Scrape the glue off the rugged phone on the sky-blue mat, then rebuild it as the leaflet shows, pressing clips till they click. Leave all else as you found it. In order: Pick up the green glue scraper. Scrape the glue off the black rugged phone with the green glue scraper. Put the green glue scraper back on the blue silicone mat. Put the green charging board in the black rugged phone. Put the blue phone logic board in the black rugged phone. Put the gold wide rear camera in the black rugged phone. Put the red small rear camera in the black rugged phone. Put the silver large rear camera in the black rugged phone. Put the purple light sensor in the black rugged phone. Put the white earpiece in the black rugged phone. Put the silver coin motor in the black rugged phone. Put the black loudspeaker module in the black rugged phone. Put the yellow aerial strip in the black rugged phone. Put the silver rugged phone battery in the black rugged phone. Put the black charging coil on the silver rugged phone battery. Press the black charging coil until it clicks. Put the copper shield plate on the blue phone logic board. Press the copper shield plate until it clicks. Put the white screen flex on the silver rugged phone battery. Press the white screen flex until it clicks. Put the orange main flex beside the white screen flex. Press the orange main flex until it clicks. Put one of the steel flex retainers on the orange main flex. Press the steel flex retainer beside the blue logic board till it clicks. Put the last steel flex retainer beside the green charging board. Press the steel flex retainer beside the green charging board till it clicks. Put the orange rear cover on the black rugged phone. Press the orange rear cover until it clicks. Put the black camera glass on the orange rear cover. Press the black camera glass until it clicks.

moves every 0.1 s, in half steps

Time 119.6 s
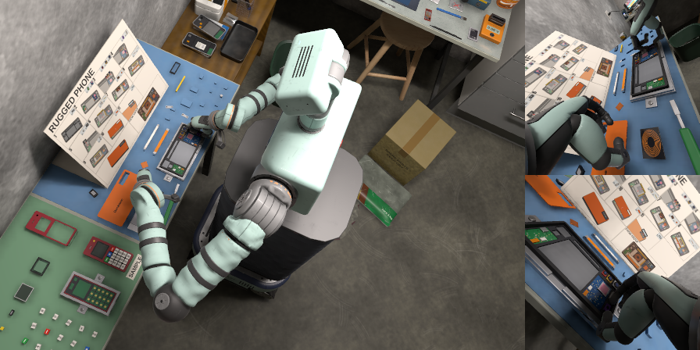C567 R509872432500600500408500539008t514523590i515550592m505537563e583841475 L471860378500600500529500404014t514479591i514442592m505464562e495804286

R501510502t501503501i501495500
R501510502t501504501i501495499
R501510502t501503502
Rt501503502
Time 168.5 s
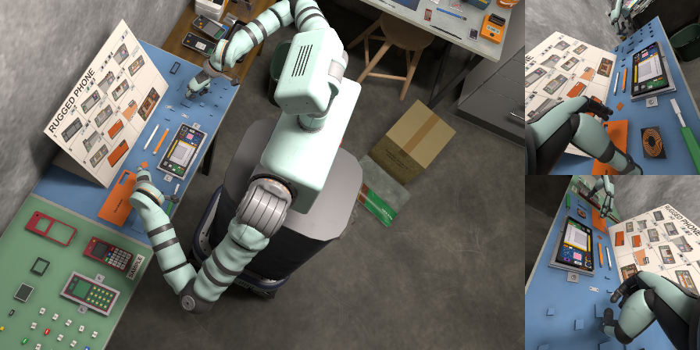C567 R506860461501600500411501455005t514527591i515552592m505536562e583800515 L470860378500600501529501404079t513510604i517414605m504422604e511826292

Lt500501500i496497499m501542464
Lm504523468
hold
Lm500502494
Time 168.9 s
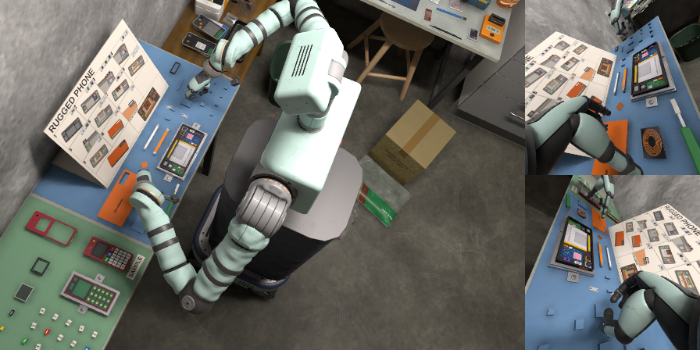C567 R506860461501600500411501455005t514527591i515552592m505536562e583800515 L470860378500600500529501404061t513510603i513411604m505463569e511826292

Lm500501495
Lm500500496
hold
hold
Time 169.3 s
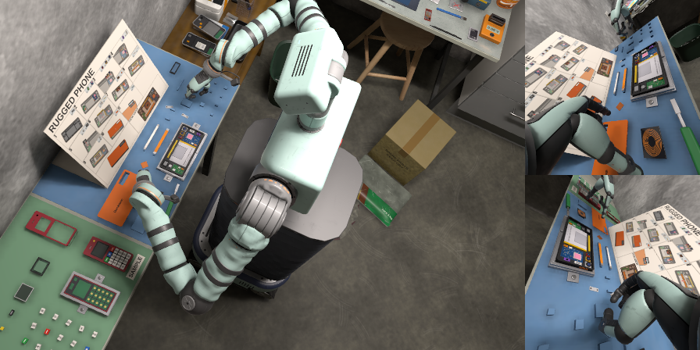C567 R506860461501600500411501455005t514527591i515552592m505536562e583800515 L470860378500600501529501404060t513510603i513411604m505463563e511826292

L502496499500508500500t500492501i500508501
L504498498500520500500t500489498i500514494
L504498498500538500500t500486492i500515489
L504496500500552500500t499488487i500511487
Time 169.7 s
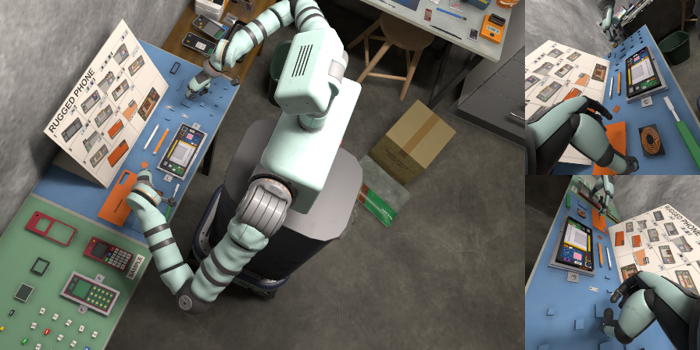C567 R506860461501600500411501455005t514527591i515552592m505536562e583800515 L471860378500600500513500401041t513499602i513426599m505463563e507823292

L506496499500562500500t500490489i501510492
L508498499500566500500t500491493i500503497
L510496498500568500500t500497497i500503499
L510496498500568500500t500497499i500502500
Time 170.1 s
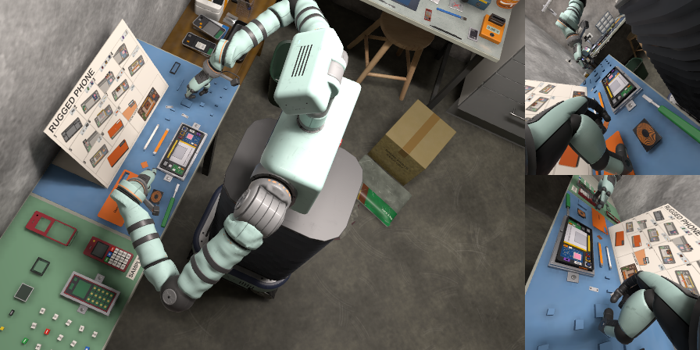C567 R506860461501600500411501455005t514527591i515552592m505536562e583800515 L472860378500600500465500406026t513487591i513434591m505463563e497816294

L512496497500568500500m500500499
L514496498500568500500
L514498498500568500500i500502500
L514498498500568500500t500497500i500504499m500500498
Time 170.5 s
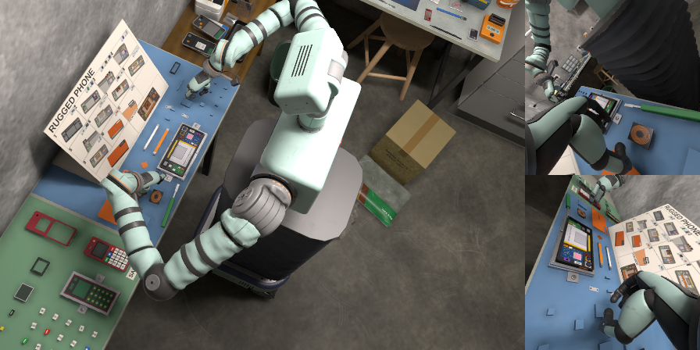C567 R506860461501600500411501455005t514527591i515552592m505536562e583800515 L475860377500600500423500436023t513486590i513436591m505463562e487809300

L513500499500568500500t500499500i500499500m500500501
L511504500500568500500i500498500m500500501
L510514498500568500500t500501500
L508524499500568500500
